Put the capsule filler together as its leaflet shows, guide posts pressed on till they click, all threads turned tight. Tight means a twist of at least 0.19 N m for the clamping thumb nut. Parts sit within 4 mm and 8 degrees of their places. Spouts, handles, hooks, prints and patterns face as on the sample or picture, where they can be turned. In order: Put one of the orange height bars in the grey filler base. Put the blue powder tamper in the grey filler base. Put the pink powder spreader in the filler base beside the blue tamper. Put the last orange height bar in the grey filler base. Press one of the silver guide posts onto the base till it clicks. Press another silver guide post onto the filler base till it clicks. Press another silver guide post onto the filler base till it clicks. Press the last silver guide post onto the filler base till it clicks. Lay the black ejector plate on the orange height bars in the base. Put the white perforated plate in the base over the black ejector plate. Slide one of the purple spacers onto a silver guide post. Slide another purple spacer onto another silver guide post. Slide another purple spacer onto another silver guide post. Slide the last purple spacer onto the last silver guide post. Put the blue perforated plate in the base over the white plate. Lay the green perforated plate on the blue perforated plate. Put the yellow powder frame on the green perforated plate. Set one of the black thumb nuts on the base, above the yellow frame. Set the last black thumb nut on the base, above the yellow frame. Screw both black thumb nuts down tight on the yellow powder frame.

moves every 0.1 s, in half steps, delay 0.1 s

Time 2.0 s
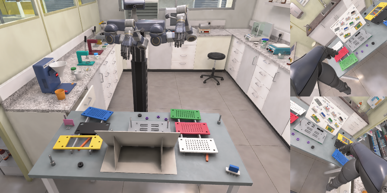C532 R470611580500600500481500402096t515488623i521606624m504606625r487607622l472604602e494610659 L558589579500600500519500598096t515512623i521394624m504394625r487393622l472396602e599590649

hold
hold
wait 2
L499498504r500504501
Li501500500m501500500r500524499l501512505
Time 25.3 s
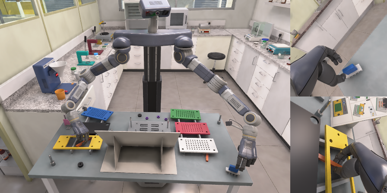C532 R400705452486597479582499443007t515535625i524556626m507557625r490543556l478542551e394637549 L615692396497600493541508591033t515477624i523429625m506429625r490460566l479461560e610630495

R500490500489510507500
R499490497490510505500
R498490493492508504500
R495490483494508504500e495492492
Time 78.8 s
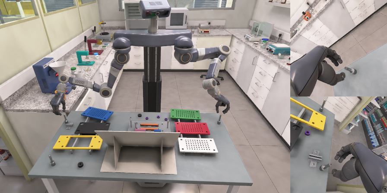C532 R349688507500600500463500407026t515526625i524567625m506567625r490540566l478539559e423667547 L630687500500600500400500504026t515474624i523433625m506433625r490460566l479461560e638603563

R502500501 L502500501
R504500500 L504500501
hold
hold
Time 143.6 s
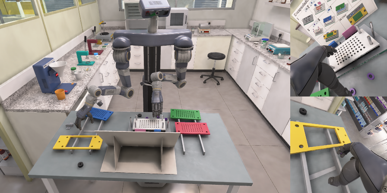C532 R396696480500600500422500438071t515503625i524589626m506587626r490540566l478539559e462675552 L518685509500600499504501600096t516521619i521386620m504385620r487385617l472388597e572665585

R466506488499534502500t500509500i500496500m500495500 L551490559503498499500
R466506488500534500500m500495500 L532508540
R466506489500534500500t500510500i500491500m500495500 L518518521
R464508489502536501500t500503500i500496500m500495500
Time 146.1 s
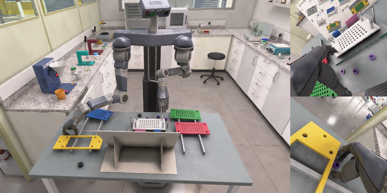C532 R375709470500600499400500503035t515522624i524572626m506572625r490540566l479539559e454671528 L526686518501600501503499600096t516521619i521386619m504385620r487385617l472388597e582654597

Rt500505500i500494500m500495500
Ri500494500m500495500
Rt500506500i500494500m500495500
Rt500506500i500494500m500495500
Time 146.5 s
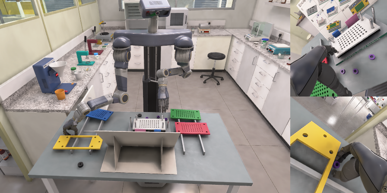C532 R375709470500600499400500503026t515525625i524565626m506566625r490540566l479539559e454672528 L526686518501600501503499600096t516521619i521386619m504385620r487385617l472388597e582654597

Rt500506500i500494500m500495500
Rt500507500i500494500m500495500
Rt500508499i500494500m500495500
Rt500509499i500494500m500495500
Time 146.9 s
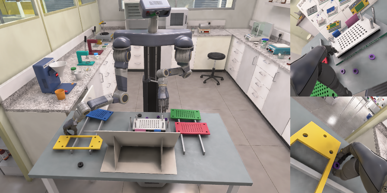C532 R375709470500600499400500503016t515529625i524559626m506560626r490540566l479539559e454672528 L526686518501600501503499600096t516521619i521386619m504385620r487385617l472388597e582654597

Rt501506498i500498499m500499499
Rt501510497i499497498m500497498r500500499l500500499
Rt501515495i498495497m500496497r500500497l500500497
Rt501516496i498493498m500494498
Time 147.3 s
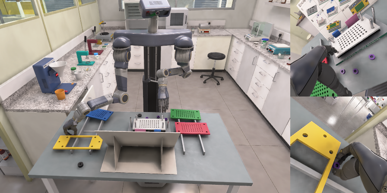C532 R375709470500600499400500503014t515530625i524558626m506560625r490540565l479539558e454672528 L526686518501600501503499600096t516521619i521386619m504385620r487385617l472388597e582654597

Rm500494498r500500497l501500497
Rt502514497i499493498r500500497l501501498
Rm500494497l501501498
Rr500500497l500500498
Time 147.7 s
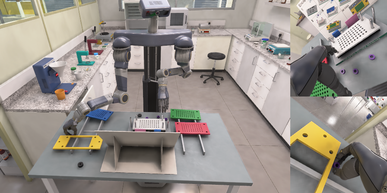C532 R375709470500600499400500503013t515531625i524558626m506560626r490540561l479540555e454672528 L526686518501600501503499600096t516521619i521386619m504385620r487385617l472388597e582654597

Rl500500498
Rr500501497l500500498 Lt500499500i500501501m501501501r500501500
Lt499497502i501503503m501503502r500518503l500506504
Rr500501498l500501498 Lt499494503i502506504m502505503r501557492l502534510
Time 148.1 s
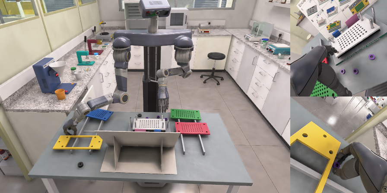C532 R375709470500600499400500503013t515531625i524558626m507560625r490541558l479540553e454672528 L526686518501600501503499600096t515520619i521387620m504386621r487389618l472389598e582654597

Lt500492504i502507504m502507504r502571464l506565494
Rr499501498 Lm502506503r503554451l507564464
Li501503501m501504502r502520461l504538455
Lr501503483l502509468
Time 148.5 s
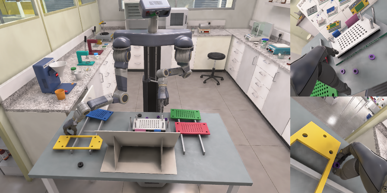C532 R375709470500600499400500503013t515531625i524558626m507560625r490542556l478541551e454672528 L526686518501600501503499600096t515512623i523395624m506393625r490460574l479462572e582654597

Rr500502499l500501500
R501500503 Lt500498501i500501500m500503500r500500495l500499496
R504482501 Lt500495501i500501500
R512462502502496501500 Lt500498501l500500499
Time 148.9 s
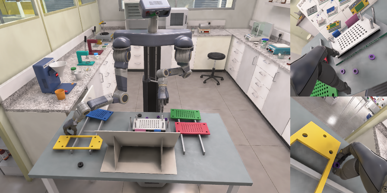C532 R375708470500600499400500504013t515531625i524558626m507560625r490543556l478542551e454672528 L526686518501600501503499600096t515510624i523401626m506396625r490460567l479461560e582654597

R539450504500488500500 L502498501499500502500t500494502i500498500m500503501
R571452505500478500500 Lt500486503i500502500m500507501r500500498l500500498
R592462506500470500500 Lt499496500i501499499m500505500r500499500l501500500
R602474508500466500500 L501500503i500501499r500500501
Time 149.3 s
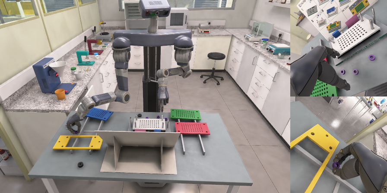C532 R389699471500600499401499488013t515531625i524558626m507560625r490543556l478542551e458674535 L526686518500600501503499600082t515499626i523403626m506402626r490460565l479461559e583653597

R605480509500466500500 Lt500503498i500501499m500504499r500500501l500500501
R606480507501466498500 Lt500499499i500503499m500504499
R606482507501464498500 Lt500496500i500504500m500505500
R606482507501464498500 Lt500495500i500505500m500506500
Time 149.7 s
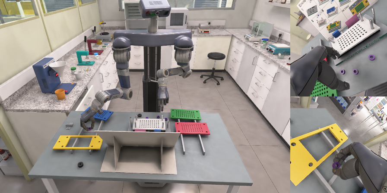C532 R412694472499600499407499463013t515531625i524558626m507560625r490543556l478542551e461675550 L526686518500600500503499600080t515501624i523405625m506406625r490460566l478461560e582653597

R606480507501466498500 Lt500495500i500505500m500506500
R607480505501466498500 Lt500495500i500505500m500505500
R607482505500466500500 Lt500495500i500505500m500504500
R604482506500466500500 Li500502500m500502500
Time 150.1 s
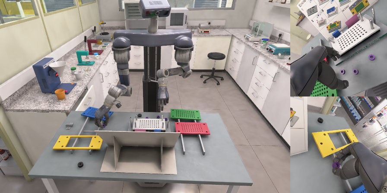C532 R435690474499600500420499440013t515531625i524558626m507560625r490543556l478542551e459675560 L526686518500600500503500600068t515495624i523411625m506412625r490460566l478461560e582654597

R604480506501464498500 Lt500486500i500507500m500507500r500500498l501500498
R604480506501464498500 Lt500496500i500505500m500505500r500499500l501500500
R604482506501466498500 Lt500496500i500505500m500505500r500500501
R604482506501466498500 Lt500497500i500505500m500505500r500500501l500500501
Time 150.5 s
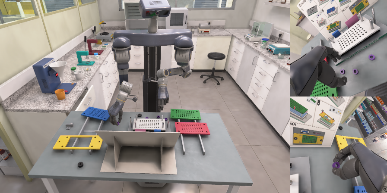C532 R458686475500600500439500421013t515531625i524558626m507560625r490543556l478542551e457675561 L526686518500600500503500600055t515487624i523417625m506418625r490460566l479461559e582653597

R600480505500466500500 Lt500497500i500505500
R594482505500468500500 L500500500499502502500t500496500i500505500m500505500
R573492503501476498500 Lt500496500i500505500m500505500
R550502503503484499500 Lt500496500i500505500m500505500
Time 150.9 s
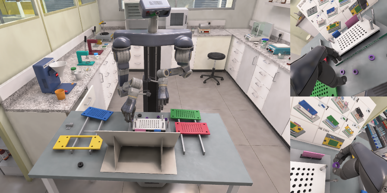C532 R478683476500600500458500409013t515531625i524558626m507560625r490543556l478542551e456675556 L526686518499600500504500600045t515483625i523423625m506424625r490460566l479461560e583653597

R525504503 Lt500496500i500505500m500504500
R508500501 L500502500t500496500m500503500
L500510500t500492498i500504499m500504499r500500499l500500499
R499500502498498499500 L499518502t500498500i500501500m500501500r499500500l500501500
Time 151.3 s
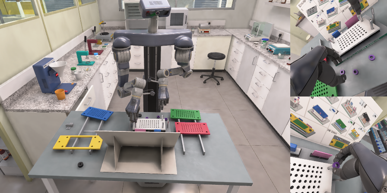C532 R482683476500600501462501408013t515531625i524558626m507560625r490543556l478542551e457675555 L526687518499600500504500600034t515478624i523428625m506429625r490460566l479461559e583653597

Ri498492497m499495498 L499536502t500495499i500503499m500502499r500500499l500500499
R497500501500500500500 L501554503t500502501i500499501m500499501r500500501l500500501
L501556503
L500548500
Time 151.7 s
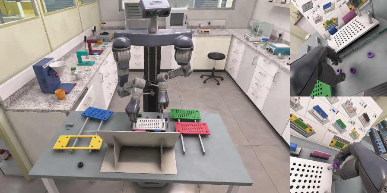C532 R481683476500600500462500407013t515531625i524558626m506560625r490543556l478542551e456675556 L526697518499600500504500600032t515476624i523429626m506429625r490460566l478461560e585651598

L500530500
Lr500500499
hold
hold
hold
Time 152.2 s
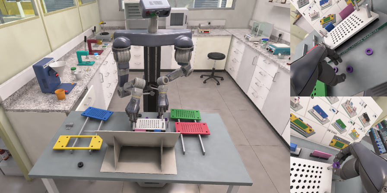C532 R481683476500600500462500407013t515531625i524558626m506560625r490543556l478542551e456675556 L526701518499600500504500600034t515477625i523428626m506429625r490460566l478461560e585651598

hold
L497500501
hold
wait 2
R500504500497500497500
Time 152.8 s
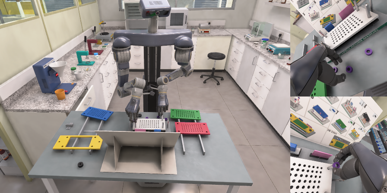C532 R481683476500600500462500407013t515531625i524558626m506560625r490543556l478542551e456675556 L526701518499600500504500600034t515477625i523428626m506429625r490460566l478461560e585651598

R500508500496500494500
R499510502
R499510502
R499512502
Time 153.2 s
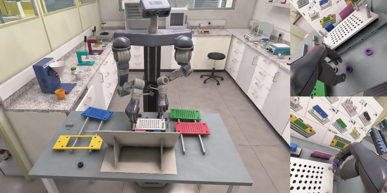C532 R481685476503600499462500407013t515531625i524558626m506560625r490543556l478542551e455675559 L526701518499600500504500600034t515477625i523428626m506429625r490460566l478461560e585651598

R499516502
R500522500
R500528500
R499530502498500499500
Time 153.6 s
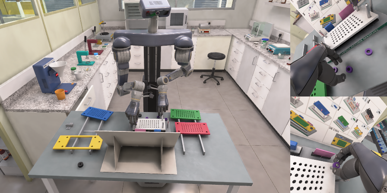C532 R481690476503600499462500407013t515531625i524558626m506560625r490543556l478542551e454674562 L526701518499600500504500600034t515477625i523428626m506429625r490460566l478461560e585651598

R501532503
R501526503
R499520502
hold
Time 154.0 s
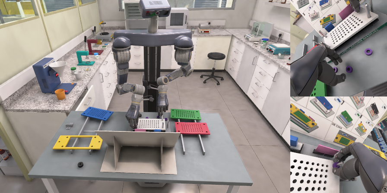C532 R481696476503600498462499407013t515531625i524557626m506560625r490543556l478542551e453674565 L526701518499600500504500600034t515477625i523428626m506429625r490460566l478461560e585651598

R500504500
R500504500
hold
R500500500
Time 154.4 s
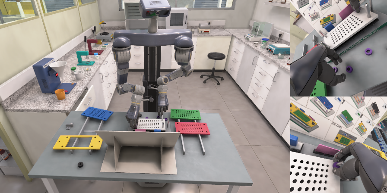C532 R481696476503600498462499407013t515531625i524558626m506560625r490543556l478542551e453674565 L526701518499600500504500600034t515477625i523428626m506429625r490460566l478461560e585651598

hold
hold
hold
R500502500t501511497i498493498m500496499 L490510503
R500504500t500505499i499497499m500498499 L482522504
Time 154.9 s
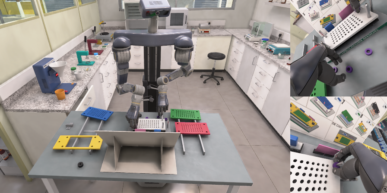C532 R481696476503600498462499407013t515531625i524558626m506560625r490543556l478542551e453674565 L525701518499600500504500600034t515477625i523428626m506429625r490460566l478461560e585652598

Rt500499500i500501500m500501500 L484528503501498498500
R499504502t500498500i500502500m500502500 L490530503
Rt500496500i500503500m500503500 L495526502
Rt500495500i500503500m500504500 L497522501
